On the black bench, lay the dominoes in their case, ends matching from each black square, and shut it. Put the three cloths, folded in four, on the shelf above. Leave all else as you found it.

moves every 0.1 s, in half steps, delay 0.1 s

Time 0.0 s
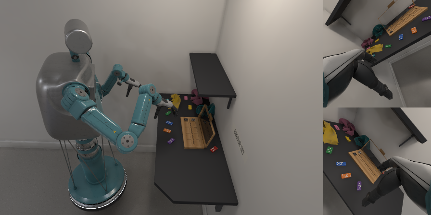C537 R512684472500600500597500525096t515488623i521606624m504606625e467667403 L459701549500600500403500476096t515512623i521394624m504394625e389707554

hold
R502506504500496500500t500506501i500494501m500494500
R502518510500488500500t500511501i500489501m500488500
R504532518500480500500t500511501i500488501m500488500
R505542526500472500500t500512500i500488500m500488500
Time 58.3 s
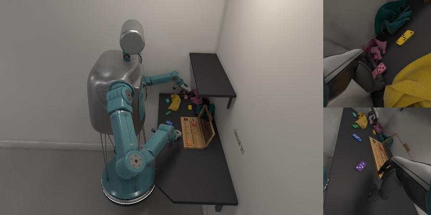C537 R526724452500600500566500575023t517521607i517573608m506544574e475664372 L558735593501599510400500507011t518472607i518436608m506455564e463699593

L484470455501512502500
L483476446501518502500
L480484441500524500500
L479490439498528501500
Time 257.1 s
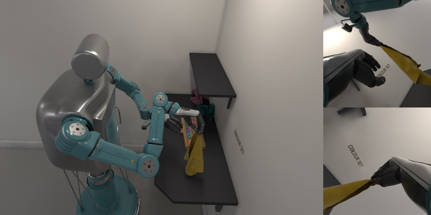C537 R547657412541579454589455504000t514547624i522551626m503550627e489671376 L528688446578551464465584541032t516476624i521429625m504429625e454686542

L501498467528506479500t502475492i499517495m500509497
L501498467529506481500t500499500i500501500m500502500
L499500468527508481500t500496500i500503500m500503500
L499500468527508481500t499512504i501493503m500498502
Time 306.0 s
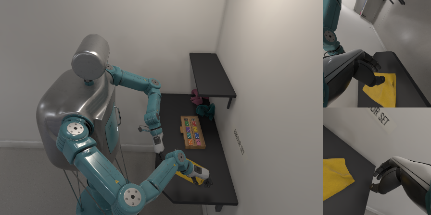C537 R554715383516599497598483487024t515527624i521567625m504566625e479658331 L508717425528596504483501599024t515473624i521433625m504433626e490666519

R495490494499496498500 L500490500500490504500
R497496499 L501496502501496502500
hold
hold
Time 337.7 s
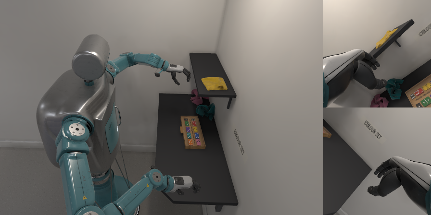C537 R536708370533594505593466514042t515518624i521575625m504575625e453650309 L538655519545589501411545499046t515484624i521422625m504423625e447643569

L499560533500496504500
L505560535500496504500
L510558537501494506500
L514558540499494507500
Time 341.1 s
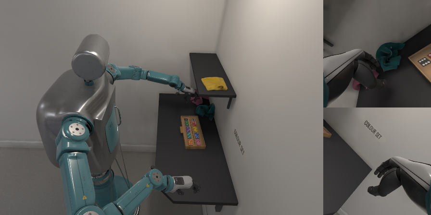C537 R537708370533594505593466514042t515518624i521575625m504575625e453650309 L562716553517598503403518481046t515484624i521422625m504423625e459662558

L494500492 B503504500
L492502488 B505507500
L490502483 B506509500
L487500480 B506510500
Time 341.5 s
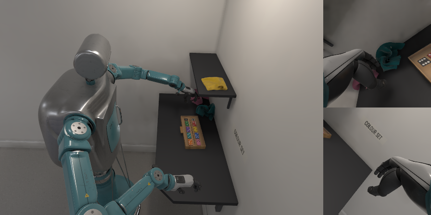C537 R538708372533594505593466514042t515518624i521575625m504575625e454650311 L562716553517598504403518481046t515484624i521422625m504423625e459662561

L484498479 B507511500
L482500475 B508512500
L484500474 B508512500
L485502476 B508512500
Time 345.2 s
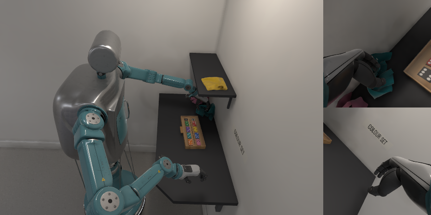C537 R546708384533594505593466514042t515518624i521575625m504575625e463650323 L583726541511599498402511518037t515479624i521427625m504427625e485668557

L495510478498512490500
L496514482499510492500
L497520488
L498524496
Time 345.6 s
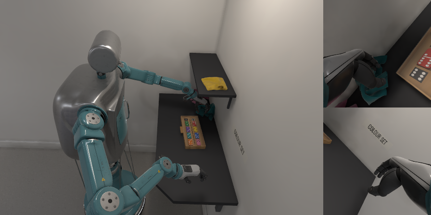C537 R546708384533594505593466514042t515518624i521575625m504575625e463650323 L582728537517598495405518526038t515479624i521427625m504427625e482670558

L500522500
L500516500
L500510500
L500504500
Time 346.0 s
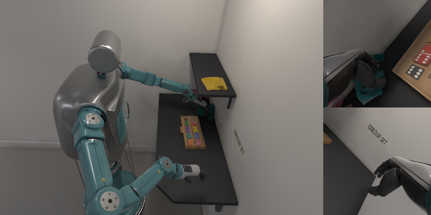C537 R546708384533594505593466514042t515518624i521575625m504575625e463650323 L582732537517598495405518526038t515479624i521427625m504427625e483672556

hold
hold
L503500503t501498500i500501500
L508500503500502500500t501491499i500506499m500503499
L511500504t500497500i500502500m500502500
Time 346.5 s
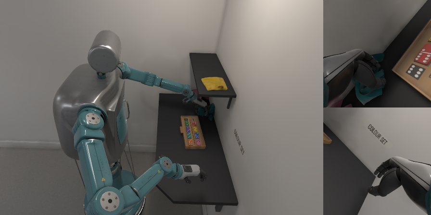C537 R546708384533594505593466514042t515518624i521575625m504575625e463650323 L583733537517598495405518526037t515479624i521427625m504427625e483672556

L510500507t500496500i500505500m500505500
L509500505t500498500i500504500
L507500501t500497500i500505500m500505500
L507502501t500497500i500505500m500505500
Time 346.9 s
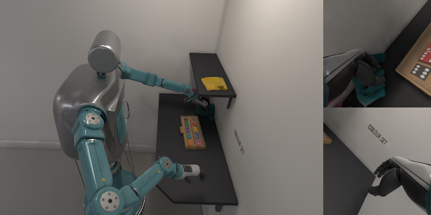C537 R546708384533594505593466514042t515518624i521575625m504575625e463650323 L585733538517598495405518526026t515473624i521433625m504432625e485672554

Lt500497500i500504500m500505500
L503500501t500497500
Lt500491498i500506498m500503499
L502500499t502477492i499515495m500507497
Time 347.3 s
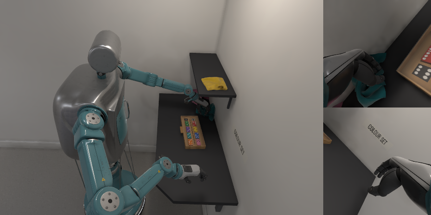C537 R546708384533594505593466514042t515518624i521575625m504575625e463650323 L586733538517598495405518526018t516470624i521438625m504437625e486672553

Lt503469487i499521492m500511496
Lt502480491i500513495m500508497
Lt501490496i500509497m500503500
Lt501497499i500506498m500499501
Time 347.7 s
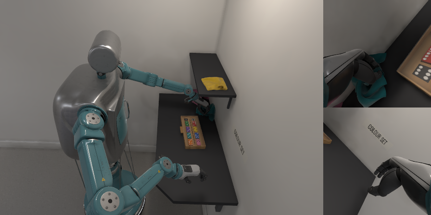C537 R546708384533594505593466514042t515518624i521575625m504575625e463650323 L586733538517598495405518526000t516455620i521445623m504445622e486672553

Lt500500501i499504499m500499501
Lt500503502i500503500m500499501
Lt501495499i499508498m500502500
Lt503481491i499516493m501507497
Lt505470483i498523488m501511495
Li498523488
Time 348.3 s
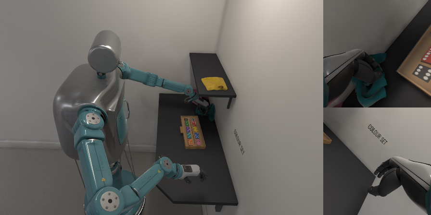C537 R546708384533594505593466514042t515518624i521575625m504575625e463650323 L586733538517598495405518526000t515456621i521447624m504446623e486672553

Lm500509496
Lt505472483i497523488m500510496
L498494501
L496484502499500498500t506471483i497523487
L494470505498498496500i497523487m501510495
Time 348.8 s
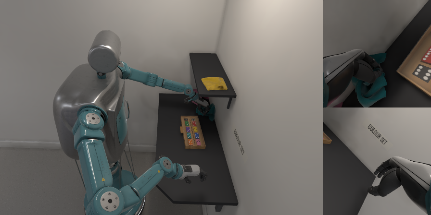C537 R546708384533594505593466514042t515518624i521575625m504575625e463650323 L586733538517598495405518526000t514454621i522448624m504448623e486671553

L490456507498498495500
L483450510499500492500t506471483i497524487e471482544
L477450512499500492500
L473450514497500493500m501510495
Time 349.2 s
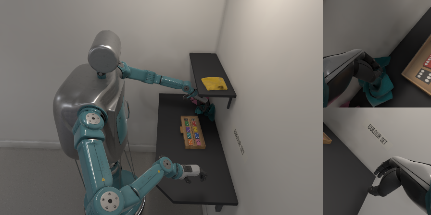C537 R547708384533594505593466514042t515518624i521575625m504575625e463650323 L584724539521598494406522525000t514453621i522448624m504449623e481669560

L473450512496500491500t506471482i497525486
L471452513496500491500t506470482
L469452514497500493500m500511494
L469454514499500492500
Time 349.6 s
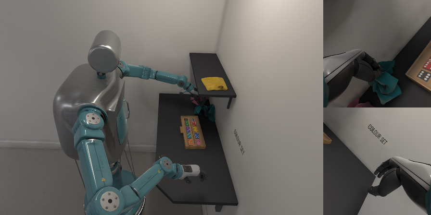C537 R546708384533594505593466514042t515518624i521575625m504575625e463650323 L578713542528596492407529525000t514453621i522448625m505449624e473665569

L466456513499500492500
L466456511497500493500
L466454511496500491500
L464456512496502491500
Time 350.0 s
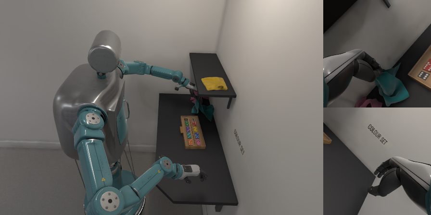C537 R546708384533594505593466514042t515518624i521575625m504575625e463650323 L571703545533594491409534524000t515453621i522448625m506448624e465660576

L464458512499502492500
L468460512499500492500
L475470509498500495500
L485480505
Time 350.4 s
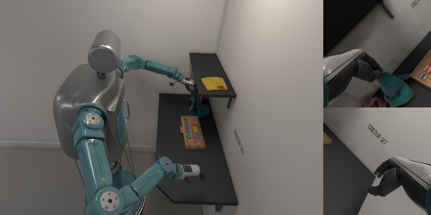C537 R546708384533594505593466514042t515518624i521575625m504575625e463650323 L564694547539591490412541524000t515453621i522448625m506449624e456652582

L492492501499500498500
hold
hold
hold
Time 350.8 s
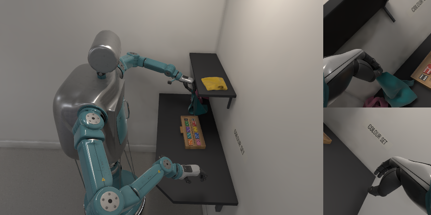C537 R546708384533594505593466514042t515518624i521575625m504575625e463650323 L561692548541591489413542523000t515453621i522448625m506449624e453649583

hold
hold
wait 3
L493492499
L483484497500502500500
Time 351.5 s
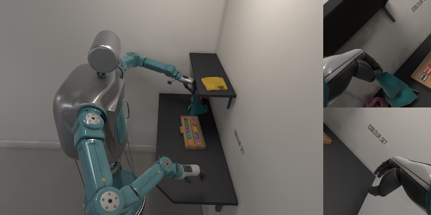C537 R546708384533594505593466514042t515518624i521575625m504575625e463650323 L561691548541591489412542523000t515453621i522448625m506449624e453649583

L472474495
L464468492501502502500
L461466491
L461466491501502502500
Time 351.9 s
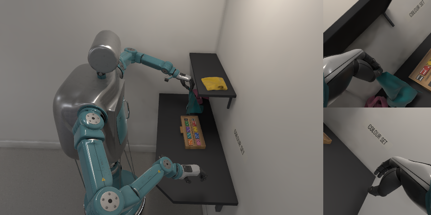C537 R546708384533594505593466514042t515518624i521575625m504575625e463650323 L555685547540591489413542525000t515453621i522448625m506449624e449642585

L460466489
L460466489498504501500
L461466491
L462466493501502502500
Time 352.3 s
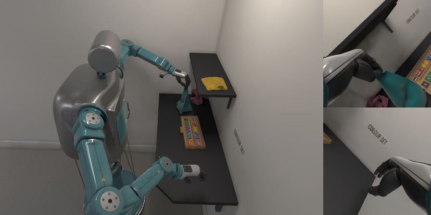C537 R546708384533594505593466514042t515518624i521575625m504575625e463650323 L547678545539591488413541526000t515453621i522448625m506449624e444629587

L468472492501502502500
L478482495
L488490497
hold
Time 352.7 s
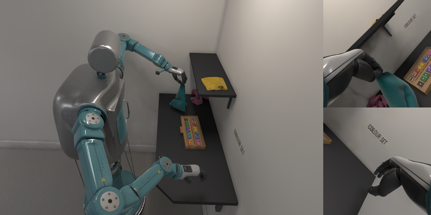C537 R546708384533594505593466514042t515518624i521575625m504575625e463650323 L541673543539591488413540527000t515453621i522448625m506449624e439619586

hold
hold
hold
hold
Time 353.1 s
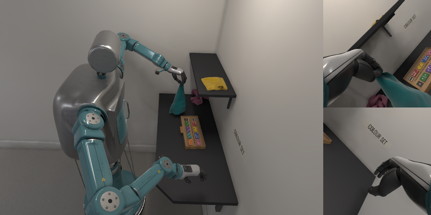C537 R546708384533594505593466514042t515518624i521575625m504575625e463650323 L540673543538592488413540527000t515453621i522448625m506449624e438618586

hold
R500496500 L500496500
R500484500e490502502 L500484500e498492501
R500468500e482498504 L500468500e496480502
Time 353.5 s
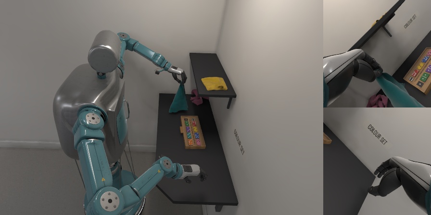C537 R547707384533594505593466514042t515518624i521575625m504575625e463650323 L540672543538592488413540527000t515453621i522448625m506449624e438618586

R497456499e481490506 L498456501e496468502
R498448501e483482506 L498448501e496460500
R500452500e485478507 L500452500e496462502
R502456499e488476508 L500456500e496468502
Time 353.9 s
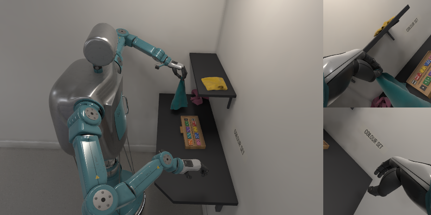C537 R546697384533594505593466514042t515518624i521575625m504575625e459648324 L540662543539591488413540527000t515453621i522448625m506448624e437611586

R500458500e490474507 L500456500499500498500e496470502
R500460500e490474507 L502458499e498470501
R500460500e490476507 L502460499e499470503
R500460500e490476507 L501460502e498472501
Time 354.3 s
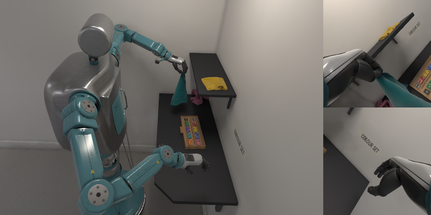C537 R546688384533594505593466514042t515518624i521575625m504575625e457642326 L540653543539591488413541527000t515453621i522448625m506449624e437604586

R500462500e491478509 L501462502e498474501
R500462500e489482509 L500462500e499474503
R500468500e488486512 L500468500e501478502
R500480500e489494514 L502478499e503484501
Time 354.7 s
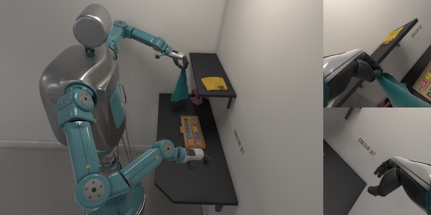C537 R546679384533594505593466514042t515518624i521575625m504575625e454637328 L540644543539591488413541527000t515453621i522448625m506449624e436598587

Re490506511
L500500500501500502500
hold
hold
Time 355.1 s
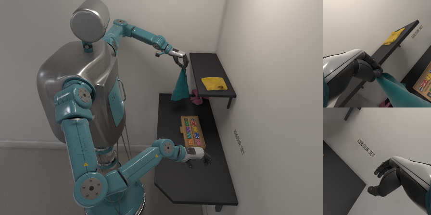C537 R546678384533594505593466514042t515518624i521576625m504575625e452638330 L540643543538592488413540527000t515453621i522448625m506448624e437596587

L500498500
hold
hold
hold
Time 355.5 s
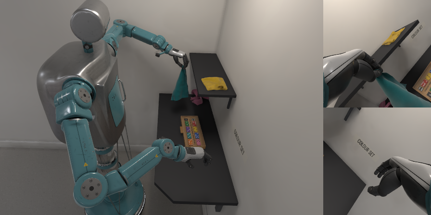C537 R546678384533594505593466514042t515518624i521576625m504575625e452638330 L540643543538592488412540527000t515453621i522448625m506448624e437597587

hold
hold
hold
hold
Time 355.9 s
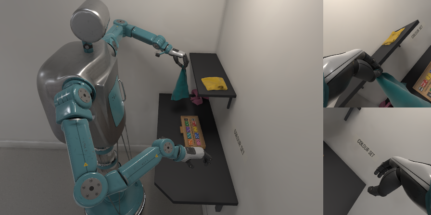C537 R546678384533594505593466514042t515518624i521576625m504575625e452638330 L540643543538592488412540527000t515453621i522448625m506448624e437597587

hold
hold
hold
hold
hold
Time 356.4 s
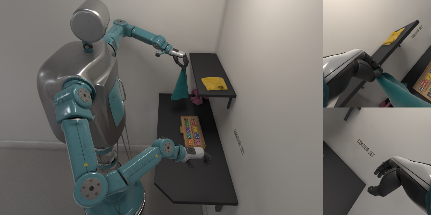C537 R546678384533594505593466514042t515518624i521576625m504575625e452637330 L540643543538592488412540527000t515453621i522448625m506448624e437597587

hold
R501500502t500502500i500499500m500499500 L500500496
R501500502503500501500t500506500i500495500m500495500 L499500492
R501500502504502500500 L498500486500502500500
R501500502504502500500i500495500m500495500 L498500481
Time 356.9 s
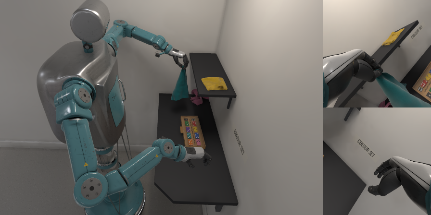C537 R546678384533594506593466514036t515521624i521573625m504573625e453638330 L540643542538592488412540527000t515453621i522448625m506448624e437597587

R500502504507502501500t501508498i500495499m500498499 L498500472499502498500
R501502506510502502500t500501500i500499500m500499500 L498500466499502498500
R499504507511502504500t500507499i500496499m500498500 L495500460
R499504507512504503500t499497501i500501501m500500501 L494502452500504500500
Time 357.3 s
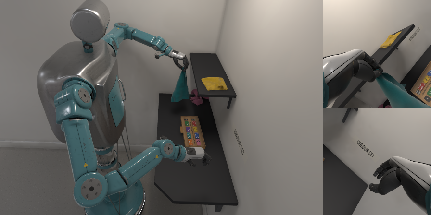C537 R546678386532594511594467510027t516527624i521568625m504569625e452638330 L540643536539591487413541528000t515453621i522448625m506448624e438601587

R500504509514506502500 L494504443
R500504511517504503500t500496501 L495502439500504500500
R500506511518504505500 L495500434500506500500
R500506511518506505500 L493502431500506500500
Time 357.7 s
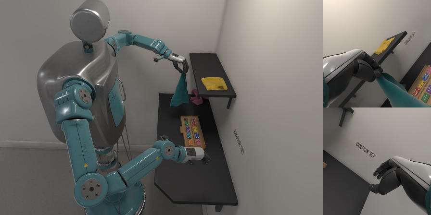C537 R546679388530593521595469504029t515525624i521569626m504569625e452639331 L539643524538591486414541531000t515453621i522448625m506448624e443611586

R499506512520506504500 L493504426499504498500
R499506512521506504500 L493506422499504498500
R499508513521506504500 L494506417500506500500
R500508515521506504500 L497508416500508500500
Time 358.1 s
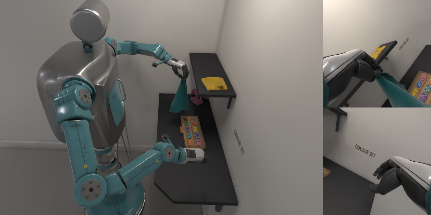C537 R546681391528590533596472495030t515524625i521569626m504569625e451641331 L537644508538591485415541533000t515453621i522448625m506448624e452626580

R499508513522506505500 L499510415500508500500
R499506513522506505500 L497510416500506500500
R499506513522506505500 L497510416500506500500
R498508514522506505500 L498510418500506500500
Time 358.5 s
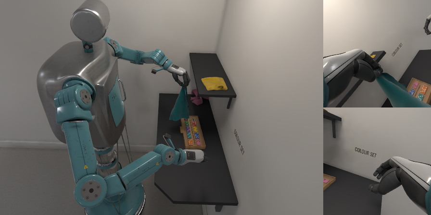C537 R546682395527585546596477486030t515524625i521569626m504569625e450644333 L537646489537591483417541538000t515453621i522448625m506448624e464638568

R498508514522506505500 L498510418500506500500
R499508513522506505500 L500510417500506500500
R499508513522508505500 L503510418500506500500
R499508513520506504500 L504512421500506500500
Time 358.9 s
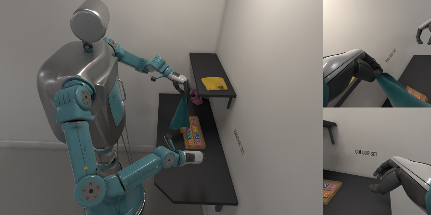C537 R546683398526577559596484479030t515524625i521569626m504569625e449647335 L537648471536591482418541541000t515453621i522448625m506448624e474646554

R499508513520506504500 L507510427499506498500e531512442
R499506513520506504500 L511510432499506498500e528506446
R499506512517506503500 L513510435
R498506510517504503500 L512510438500504500500
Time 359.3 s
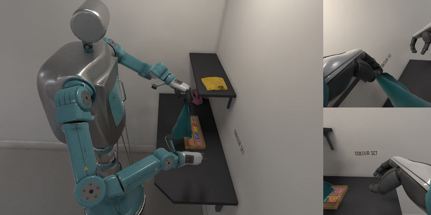C537 R545684401526569568596491472030t515524625i521569626m504569625e448650337 L538651456536591480420541544000t515453621i522448625m506448624e481649540

R498506510515504504500 L510510443500506500500
R500506509512504503500 L508508450
R500506509510504502500 L507508457
R499504507510502502500 L506504464500502500500
